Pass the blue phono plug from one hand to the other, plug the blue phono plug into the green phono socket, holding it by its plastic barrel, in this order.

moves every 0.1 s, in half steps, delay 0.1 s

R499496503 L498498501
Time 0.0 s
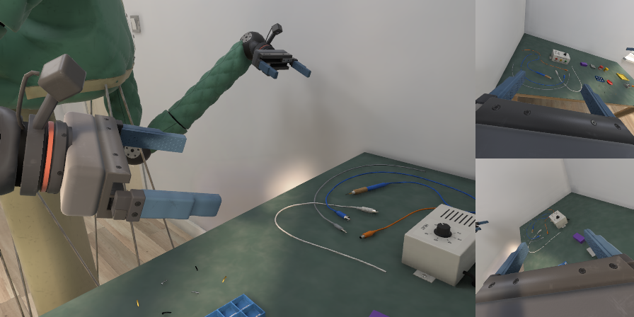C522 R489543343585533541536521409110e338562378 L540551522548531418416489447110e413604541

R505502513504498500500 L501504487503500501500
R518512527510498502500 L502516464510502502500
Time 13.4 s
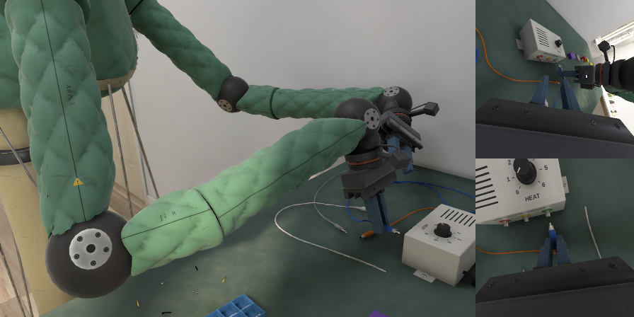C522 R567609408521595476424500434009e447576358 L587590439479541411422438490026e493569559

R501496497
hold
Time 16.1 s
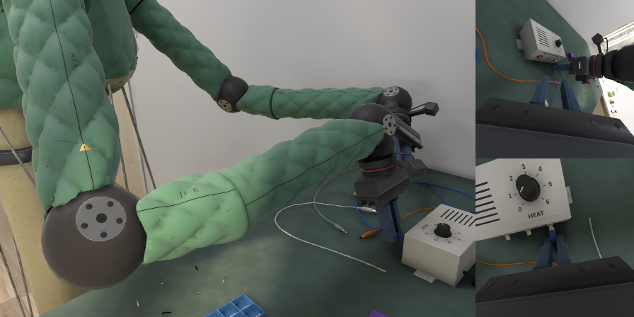C522 R571610404520595477424500435020e457560344 L587590439479541411422438490026e493569559

R492472508e514490496
R488448514e526466478
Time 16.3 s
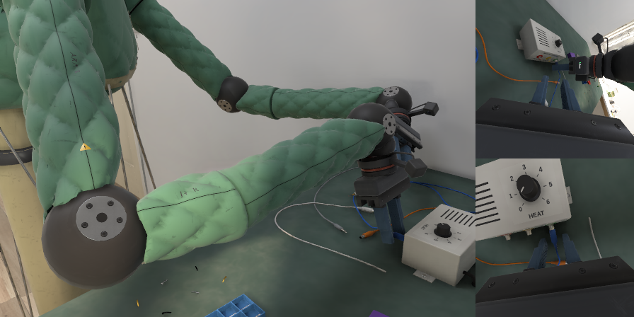C522 R571610404520595476424500435030e457560344 L587590439479541411422438490026e493569559

R486428519e531460476
R484424520e531458476
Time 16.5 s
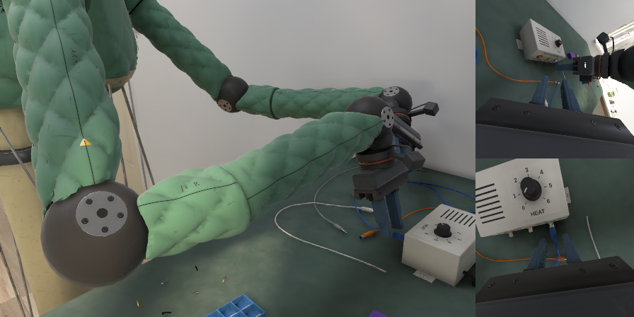C522 R570606406520595476424500435030e458557342 L587590439479541411422438490026e493569559

R484430520e532456478
R488444514e527466482
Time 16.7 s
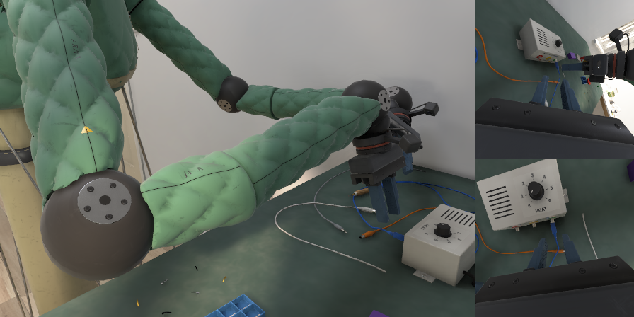C522 R568599407520595476424500435030e461552339 L587590439479541411422438490026e493569559

R492470508
R495486504
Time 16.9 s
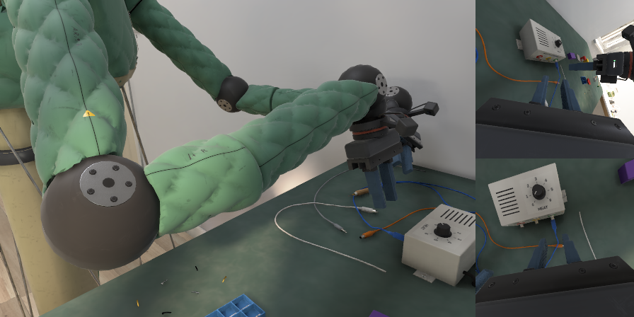C522 R567593409520595476424500435030e463548336 L587590439479541411422438490026e493569559

hold
hold
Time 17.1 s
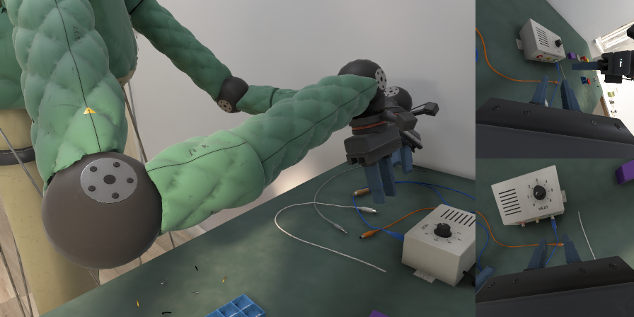C522 R567591409520595476424500435030e464547336 L587590439479541411422438490026e493569559

hold
hold
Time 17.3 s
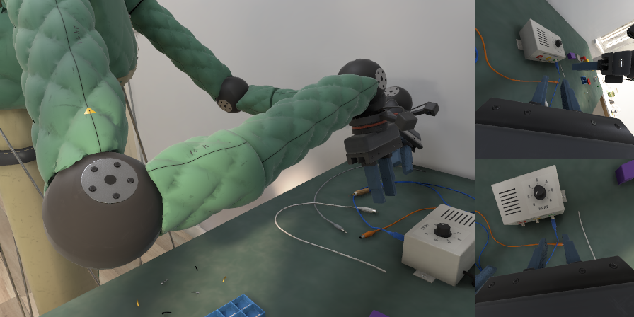C522 R567591409520595476424500435030e464547336 L587590439479541411422438490026e493569559

hold
hold
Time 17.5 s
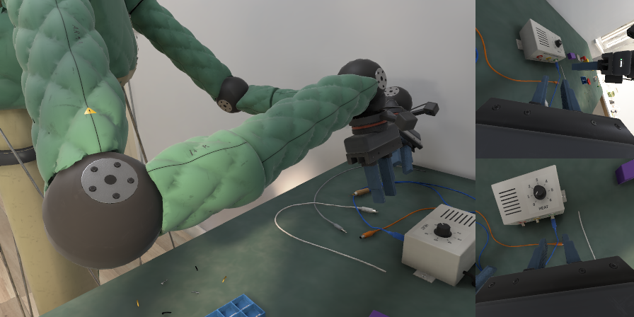C522 R567591409520595476424500435030e464547336 L587590439479541411422438490026e493569559

hold
hold
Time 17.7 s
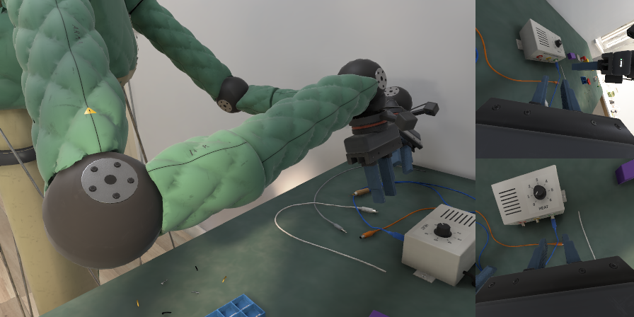C522 R567591409520595476424500435030e464547336 L587590439479541411422438490026e493569559

hold
hold
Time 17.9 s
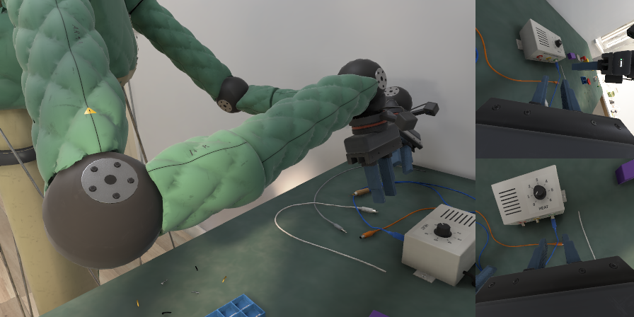C522 R567591409520595476424500435030e464548336 L587590439479541411422438490026e493569559

done
